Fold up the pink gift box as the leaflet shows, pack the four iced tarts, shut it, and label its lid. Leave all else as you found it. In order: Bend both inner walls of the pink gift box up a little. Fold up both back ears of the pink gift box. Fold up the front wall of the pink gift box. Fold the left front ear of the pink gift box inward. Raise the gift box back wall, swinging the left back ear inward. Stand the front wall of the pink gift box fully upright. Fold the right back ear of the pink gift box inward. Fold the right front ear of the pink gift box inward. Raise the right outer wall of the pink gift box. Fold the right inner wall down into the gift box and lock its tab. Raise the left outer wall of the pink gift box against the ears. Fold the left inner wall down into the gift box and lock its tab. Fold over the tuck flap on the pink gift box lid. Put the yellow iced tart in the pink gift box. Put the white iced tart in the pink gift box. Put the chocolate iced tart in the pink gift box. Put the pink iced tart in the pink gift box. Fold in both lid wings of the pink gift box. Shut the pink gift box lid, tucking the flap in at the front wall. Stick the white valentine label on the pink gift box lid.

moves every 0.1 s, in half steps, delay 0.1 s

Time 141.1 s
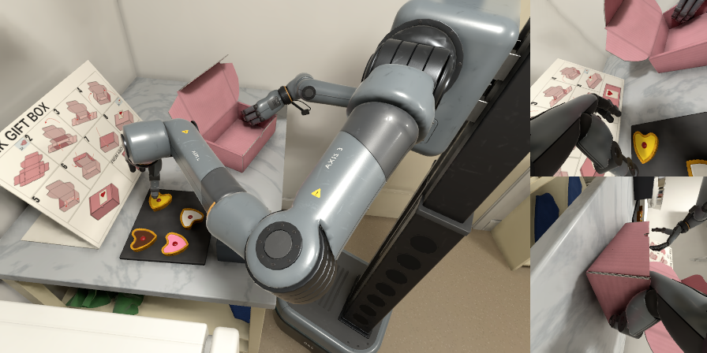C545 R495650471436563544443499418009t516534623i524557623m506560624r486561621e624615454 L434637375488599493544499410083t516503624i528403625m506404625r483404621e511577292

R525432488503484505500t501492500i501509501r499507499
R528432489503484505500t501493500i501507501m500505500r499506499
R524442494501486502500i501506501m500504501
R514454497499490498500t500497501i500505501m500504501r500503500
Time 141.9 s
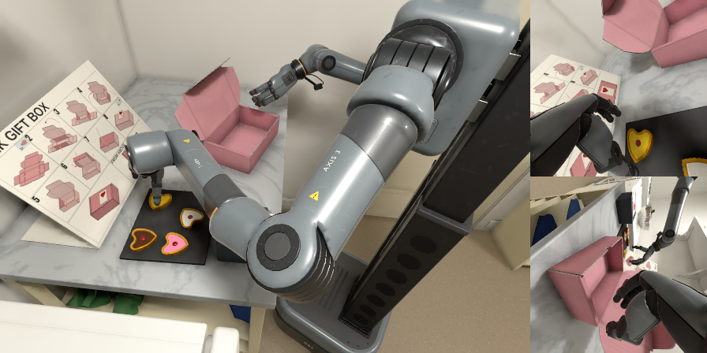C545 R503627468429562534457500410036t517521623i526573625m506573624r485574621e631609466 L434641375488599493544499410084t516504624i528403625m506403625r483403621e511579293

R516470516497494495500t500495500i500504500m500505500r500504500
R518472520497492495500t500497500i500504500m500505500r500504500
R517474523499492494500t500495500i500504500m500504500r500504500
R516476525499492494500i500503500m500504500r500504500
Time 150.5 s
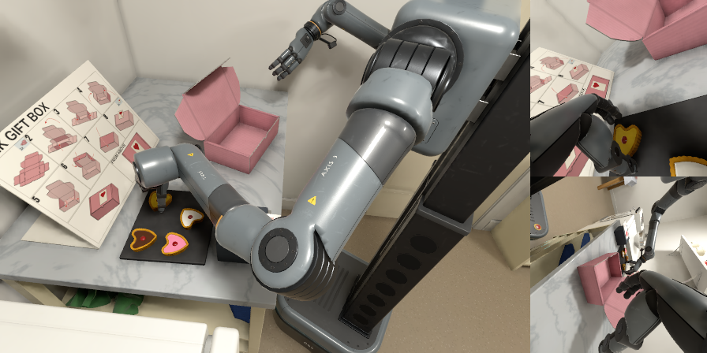C545 R519612492435574516476500403083t516497624i528597625m506597625r483597621e636595485 L435652375488599493544499410071t517498624i528409625m506410625r487460567e512584295

R502500499 Lt500498500i500501500m500502500
Lt500498500i500501500m500502500r500500498
Lt500497500i500502500r500500497
Lt500501499i500500499m500502500r500500501
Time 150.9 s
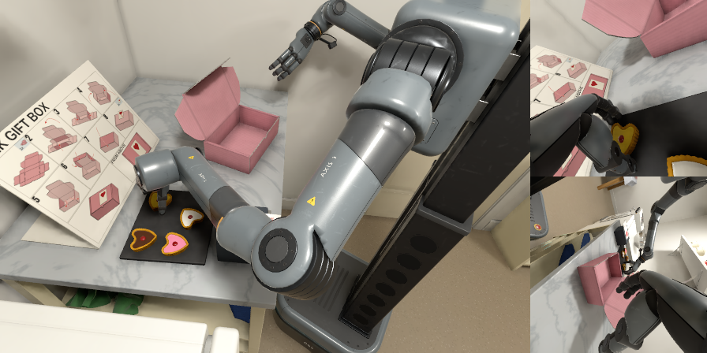C545 R519613492435574516476500403083t516497624i528597625m506597625r483597621e636595485 L435653375488599493544499410069t517496624i528410625m506411624r487460565e512585296

Lt500498500i500503500m500505500r500500503
Lt500497500i500504500m500505500
Lt500495500i499506500m500505500
Lm500505500
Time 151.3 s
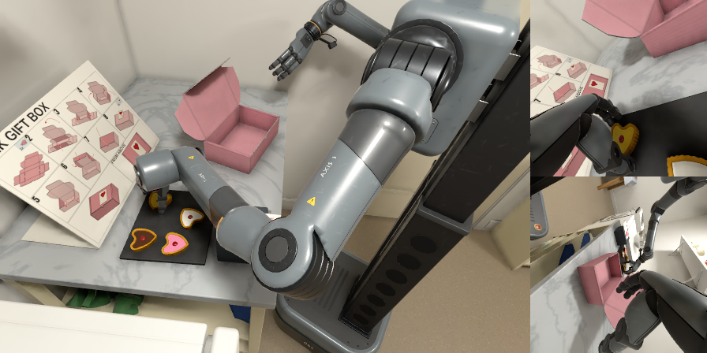C545 R519613492435574516476500403083t516497624i528597625m506597625r483597621e636595485 L435653375488599493544499410064t517494624i527413625m506416625r487460566e512585296

Lt500497500i500505500m500505500
Lt500496500i500505500m500505500
Lt500501500i500505500m500499500
Li500505500m500499500
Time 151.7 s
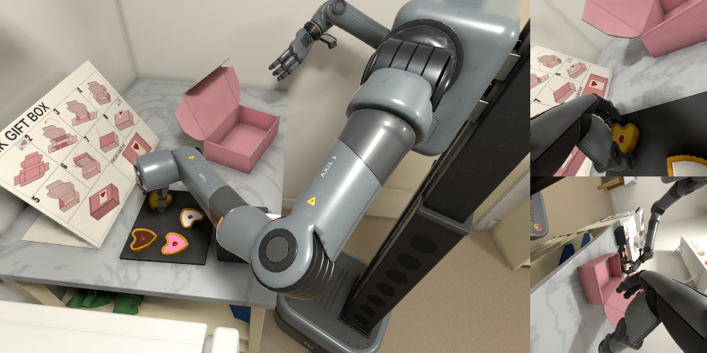C545 R519613492435574516476500403083t516497624i528597625m506597625r483597621e636595485 L435653375488599493544499410055t517491624i527419625m506420625r487460567e512585296

Li500505500
Li500505500
Li500505500
Li500505500
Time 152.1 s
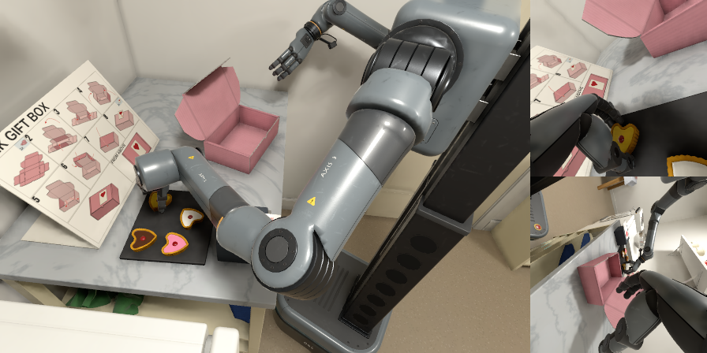C545 R519613492435574516476500403083t516497624i528597625m506597625r483597621e636595485 L435653375488599493544499410054t517492624i526425625m506419625r487460567e512585296

Li500505500
Li500505500
Li500505500
Li499505500
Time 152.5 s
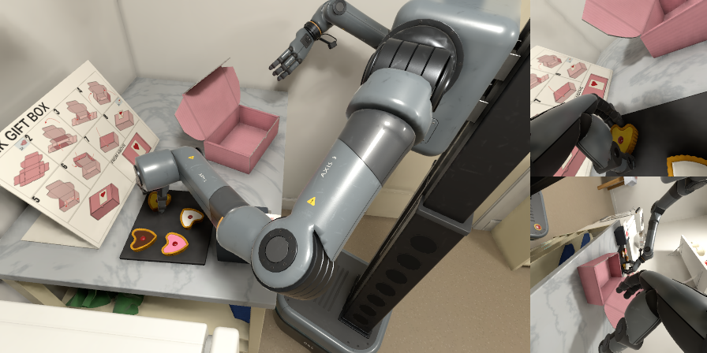C545 R519613492435574516476500403083t516497624i528597625m506597625r483597621e636595485 L435653375488599493544499410051t517492624i526430625m506419625r487460567e512585296

Li499506500
Li499506500
Li499506500
Li499506500
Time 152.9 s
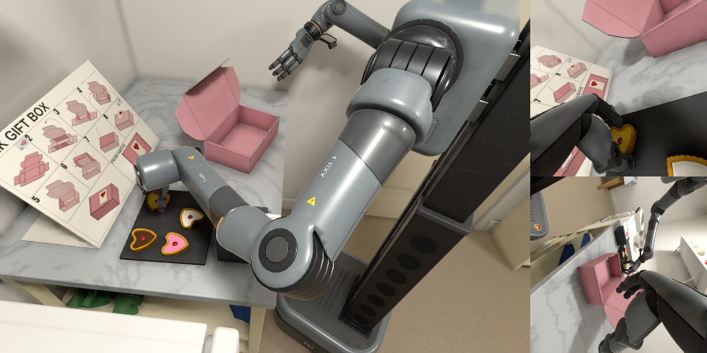C545 R519613492435574516476500403083t516497624i528597625m506597625r483597621e636595485 L435653375488599493544499410048t517493624i525436625m506419625r487460567e512585296

Lt500496500i500502499m500502500
Lt501493500i500502499m500503500r500500497
Lt501492500i500501499
Lt501492500i500504499m500503499r500500497
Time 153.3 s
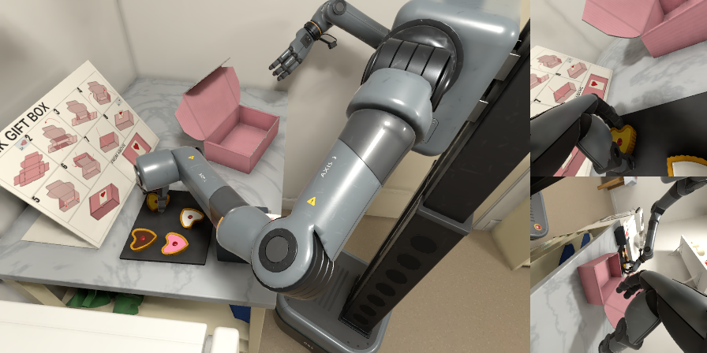C545 R519613492435574516476500403083t516497624i528597625m506597625r483597621e636595485 L435653375488599493544499410046t516492624i525438625m506421625r487460566e512585296

Li500505499m500503499r500500497
Lt500494500r500500497
L500496500
L502474503500502500500
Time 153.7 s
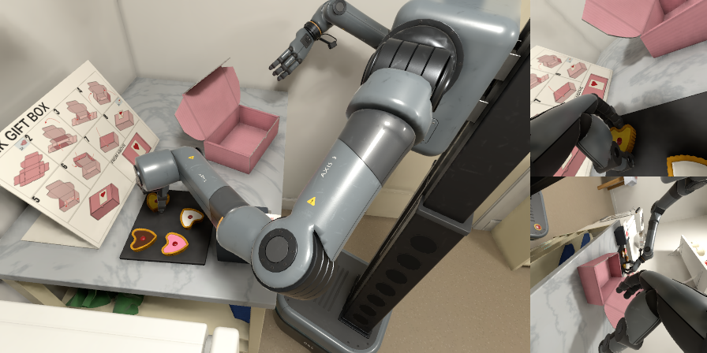C545 R519613492435574516476500403083t516497624i528597625m506597625r483597621e636595485 L435653375488599493544499410044t517490624i525438625m506422624r487460562e512585296

L507448512500506500500r500499499
L520432537500510500500
L536430560500514500500
L548436574500516500500
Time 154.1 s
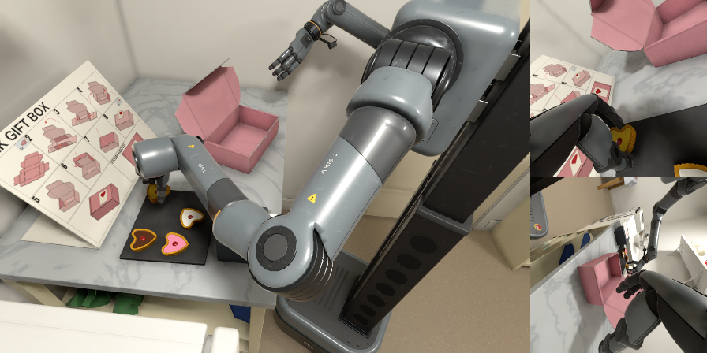C545 R519613492435574516476500403083t516497624i528597625m506597625r483597621e636595485 L437644379487599494541500409043t516490624i525439625m506423624r487459561e511581294

L561448572500516500500m500501500
L580464545500514500500t501495500
L596478520502514499500
L586488535502520499500
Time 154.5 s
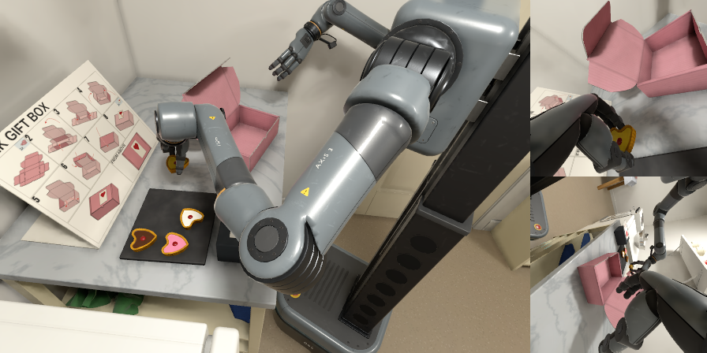C545 R519613492435574516476500403083t516497624i528597625m506597625r483597621e636595485 L450633392486599495530499405042t516490624i525439625m506423624r487459560e509580295

L563492568500528500500
L545496594499532498500
L540498604499532498500
L540496604502530499500
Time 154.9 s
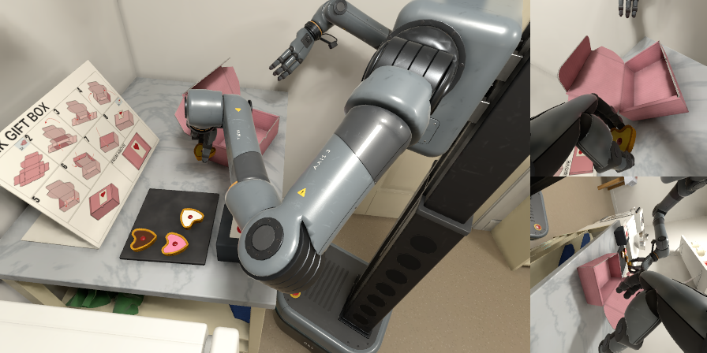C545 R520612492435574516476500403084t516497624i528597625m506597625r483597621e636595485 L465631405486599498512500401042t516490624i525439625m506423624r487459560e506583299

L540496601502528499500
L542496600502528499500t501493500i500506499m500502500
L542498600500526500500
L542500600500522500500m500503500
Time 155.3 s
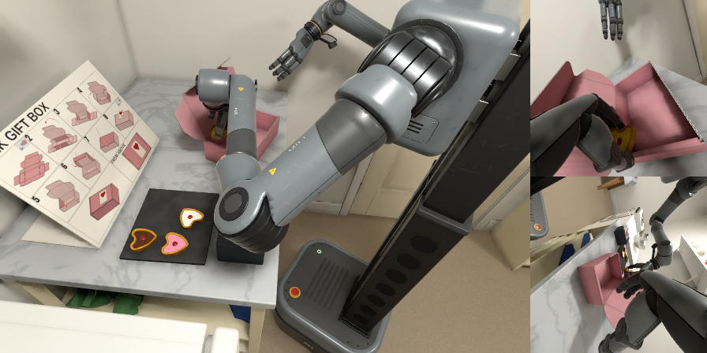C545 R519612492435574516476500403084t516497624i528597625m506597625r483597621e636595485 L474630427486599501490500401041t517489624i525439625m506423624r487459560e497589317

L542506600503518501500
L544516599503510501500
L542524589
L526518554
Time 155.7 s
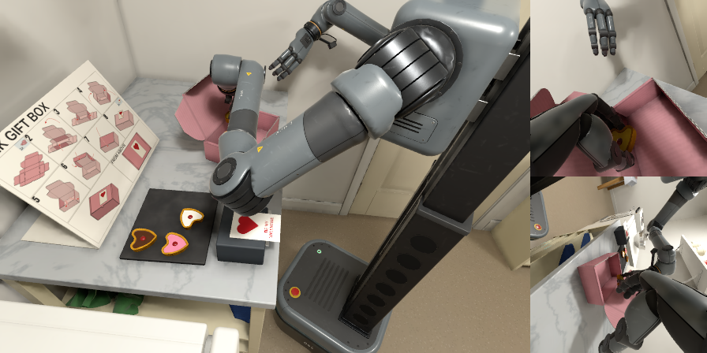C545 R519613492435574516476500403084t516497624i528597625m506597625r483597621e636595485 L483632449486599503477500403040t517489624i525440625m506425624r487459560e494593337

L508508518
Li500504499m500501500
Lt500495500
hold
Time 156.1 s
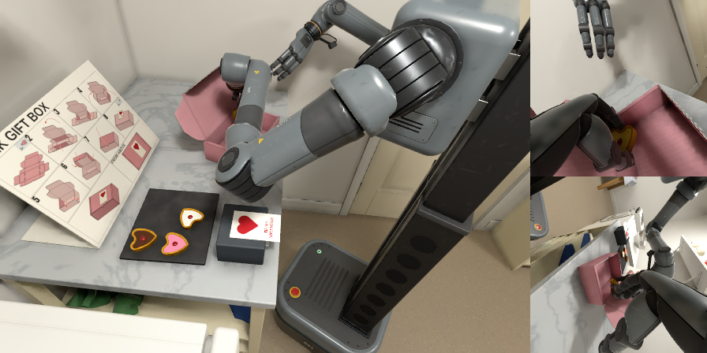C545 R519613492435574516476500403083t516497624i528597625m506597625r483597621e636595485 L487635457486599503477500403040t517489624i525440625m506425624r487459560e495595344

Lt500495499
L499520503
L498560508
L498580508500498500500
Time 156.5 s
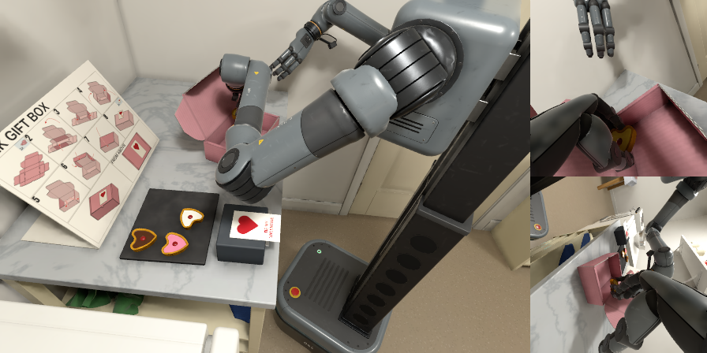C545 R519613492435574516476500403083t516497624i528597625m506597625r483597621e636595485 L487636457486599504477500403040t516489624i525440625m506425625r487459560e495595344

L497574504
L500556500
L502540499
L502524499
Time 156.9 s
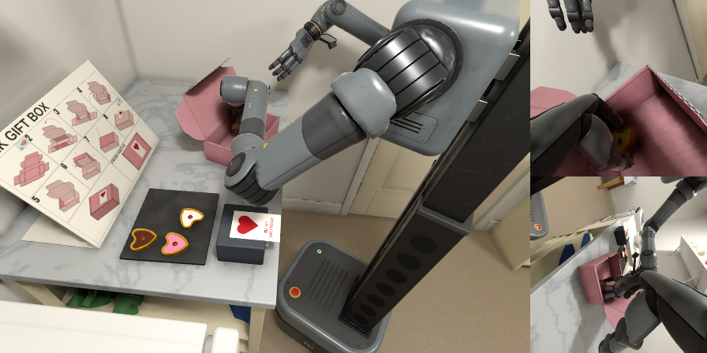C545 R519613492435574516476500403083t516497624i528597625m506597625r483597621e636595485 L486651458486599503478500403040t516489623i525440625m506425625r487459560e499599346

hold
L500502500
hold
hold
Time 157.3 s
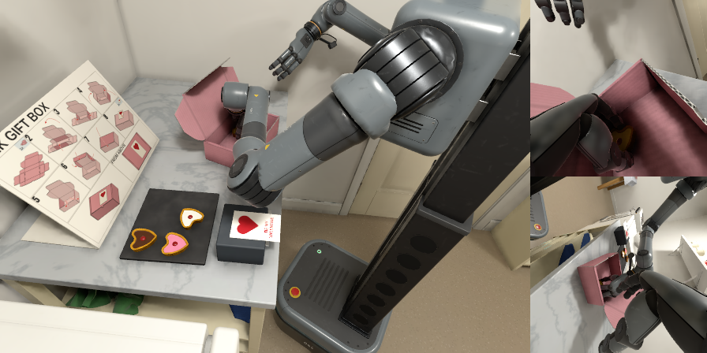C545 R519613492435574516476500403083t516497624i528597625m506597625r483597621e636595485 L486655458486599503478500403040t516489623i525440625m506425625r487459560e500600346

L500498500t501497500i500502499
Lt501500500i500499500m500500501
Lt500501500m500499500
L500498500t500502500i500498500m500498500
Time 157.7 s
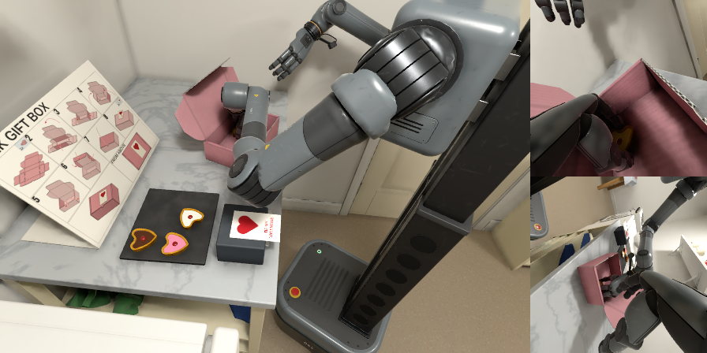C545 R519613492435574516476500403083t516497624i528597625m506597625r483597621e636595485 L486655458486599503478500403040t516489623i525440625m506425625r487459560e500599346

Lt499503500i500498500m500497499
Lt500503500i500497500m500496500
Lt500504500i501491500m500493500r500501502
Lt500502500i501487499r500501504
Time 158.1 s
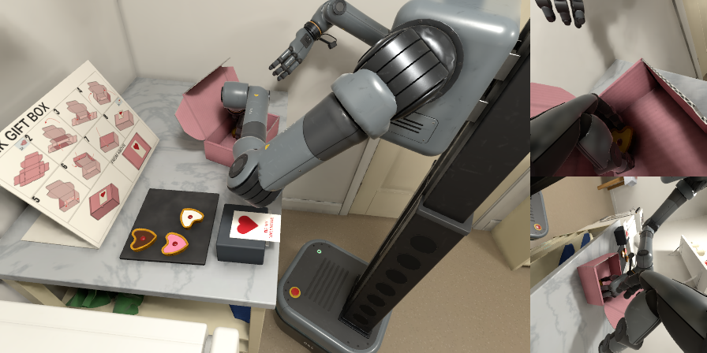C545 R519613492435574516476500403083t516497624i528597625m506597625r483597621e636595485 L486654458486599503478500403046t516492623i525437625m506422625r487459560e499599346

Lt500499500i501484499m500497500r500501505
Lt501496500i501489499r500500504
Lt501495500m500501500
L500498500t500494500m500502500r500500502
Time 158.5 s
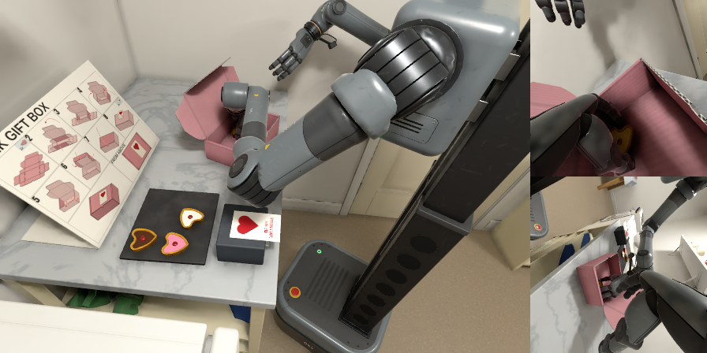C545 R519613492435574516476500403083t516497624i528597625m506597625r483597621e636595485 L486654458486599503478500403057t516492623i526421625m506417625r487460565e499599346

L500480500t500496500i500501500r500500501
L500452500t500493500i500504500m500503499r500500499
L497424495r500500499
L494406485t500497500i500500501m500502499
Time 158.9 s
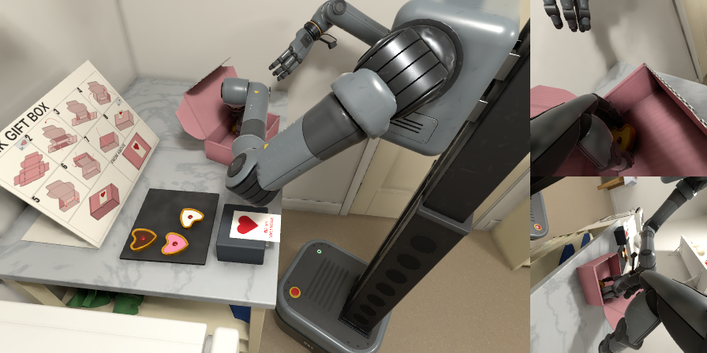C545 R519613492435574516476500403083t516497624i528597625m506597625r483597621e636595485 L486650458486599504478500402052t517488623i526421624m506418625r487460566e498598345

L490416469499494498500t500502500i500495500m500499500r500500501
L481446449499482498500t500504500i501494500
L473476426500472500500t500504500i501495500m500498500
L469490407500468500500t500503500
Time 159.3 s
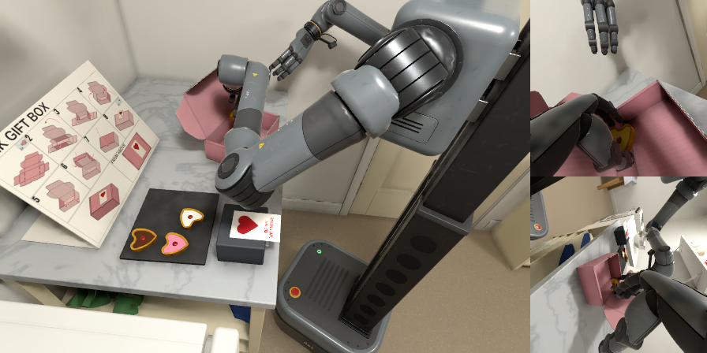C545 R519613492435574516476500403083t516497624i528597625m506597625r483597621e636595485 L484633451486599503484500401054t517488624i527419625m506417624r487460566e495595339

L469496396499468498500i500498500
L468498394499472498500e536494409
L469500396498474501500t500501500i500499500e540488411
L469500396498474501500
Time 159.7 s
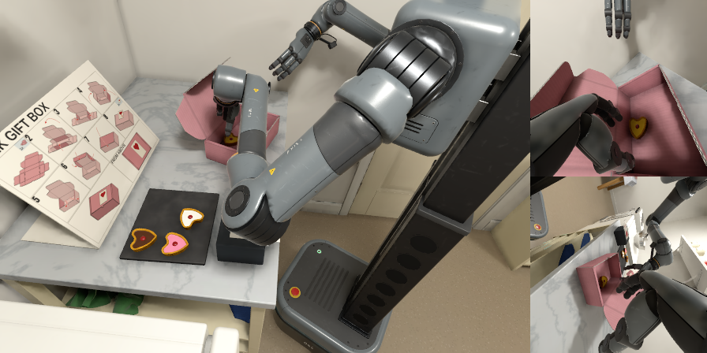C545 R519613492435574516476500403083t516497624i528597625m506597625r483597621e636595485 L477631430487599500507501400059t517491624i527416625m506415624r487460567e501594319

L469498396500476500500t500501500i500499500m500499500
L469500396500476500500
L469500396497476499500t500501500i500499500
L469500396497476499500m500499500
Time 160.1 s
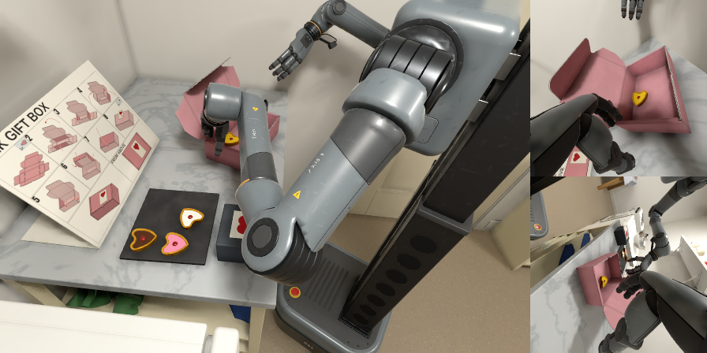C545 R519613492435574516476500403083t516497624i528597625m506597625r483597621e636595485 L470631407486599498525501403060t517492624i527415625m506415624r487460567e510588300

L471500395500476500500t500501500i500499500m500499500
L471500395500474500500
L471500395498472501500t500502500i500499500m500499500
L469500396498468501500i500499500m500499500e562478463
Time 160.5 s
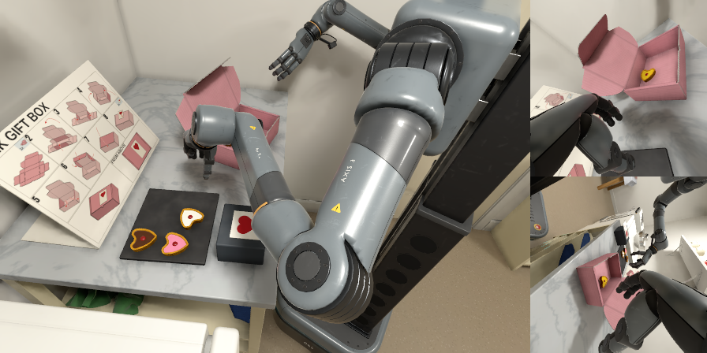C545 R519613492435574516476500403083t516497624i528597625m506597625r483597621e636595485 L464631384488599495542501409062t517492624i527414625m506414624r487460567e521578286

L472500405497466499500t500502500i500498500m500498500e562494475
L479502425499462498500e551510490
L485520453498468501500
L494552481498482501500
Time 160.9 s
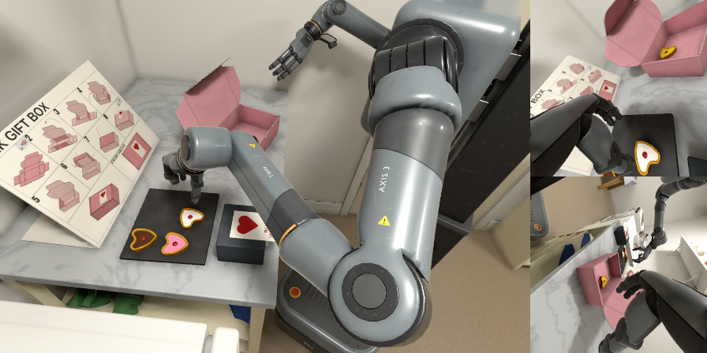C545 R519612492435574516476500403083t516497624i528597625m506597625r483597621e636595485 L458631364490599492564500423065t517494624i527412625m506412624r487460567e534575280

L498556497
L499530503
hold
hold
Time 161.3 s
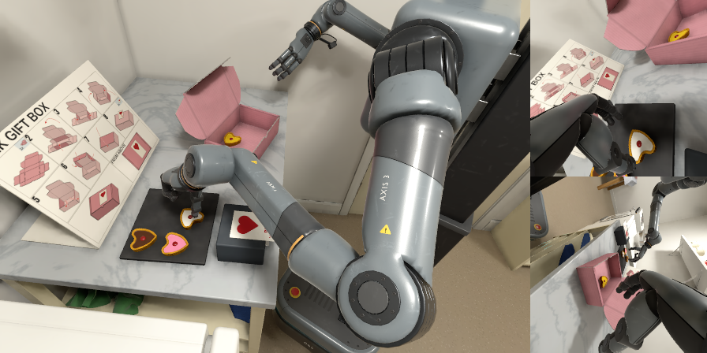C545 R519613492435574516476500403083t516497624i528597625m506597625r483597621e636595485 L457640362490599490570500428066t517494624i527412625m506412624r487460567e537581282

hold
L504532503
L507564505
L505566504
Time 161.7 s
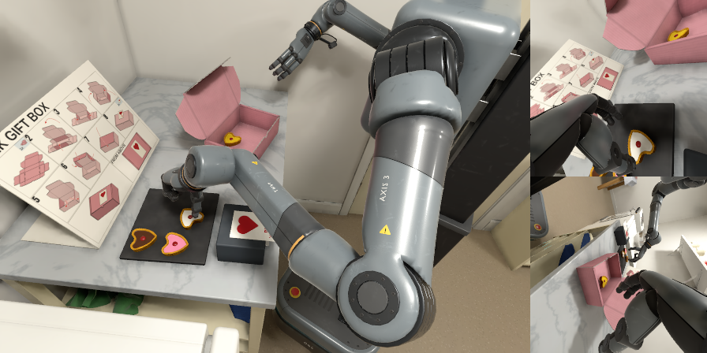C545 R519612492435574516476500403083t516497624i528597625m506597625r483597621e636595485 L458642362490599490570500428066t517494624i527412625m506412624r487460567e538582282

L502550503
L501528502
hold
hold
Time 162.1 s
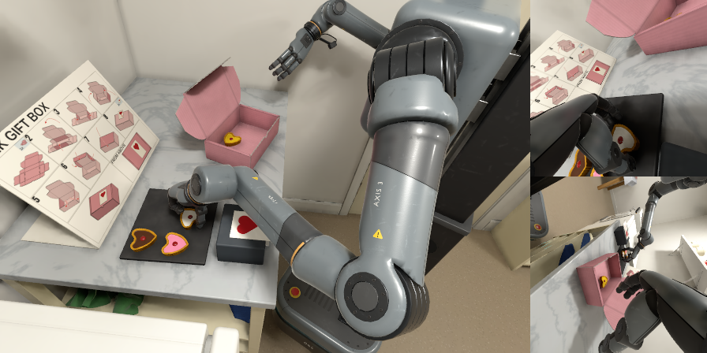C545 R519613492435574516476500403083t516497624i528597625m506597625r483597621e636595485 L458653362490599490570500428066t517494624i527412625m506412624r487460567e539587286

Lt500497500i500502500m500503500
Lt500495500i500505500m500505500
hold
Lt500495500i500505500m500505500
Lt500496500i500505500m500505500
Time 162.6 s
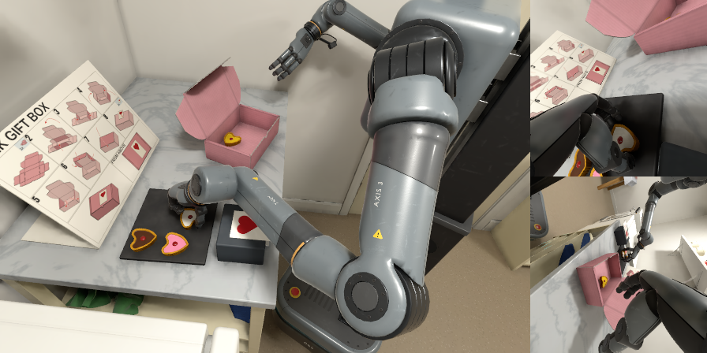C545 R519613492435574516476500403083t516497624i528597625m506597625r483597621e636595485 L458653363490599490569500428058t517491624i527416625m506416624r487460567e539587286

Lt500496500i500505500m500505500
Lt500496500i500505500m500505500
Lt500496500i500505500m500505500
Lt500496500i500505500m500505500
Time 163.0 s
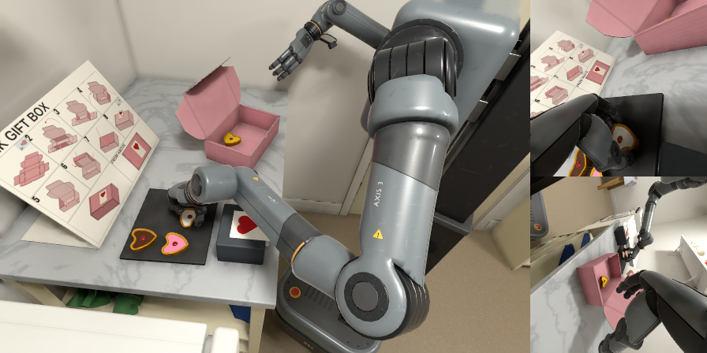C545 R519613492435574516476500403083t516497624i528597625m506597625r483597621e636595485 L458653363490599490569500428048t517486624i526421625m506422624r487460567e539587286

Lt500501500i500505500m500499500
Li500505500m500499500
Li499505500
Lt500497500i500501500m500502500
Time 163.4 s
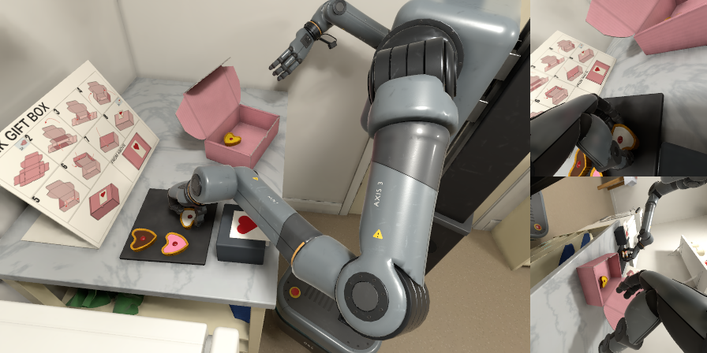C545 R519613492435574516476500403083t516497624i528597625m506597625r483597621e636595485 L458653363490599490569500428045t517487624i526427625m506422625r487460567e539587286

Lt501492499i500501499m500503499r500500498
Lr500500497
Li500502499m500503499
Lt500495500i500503500r500500497
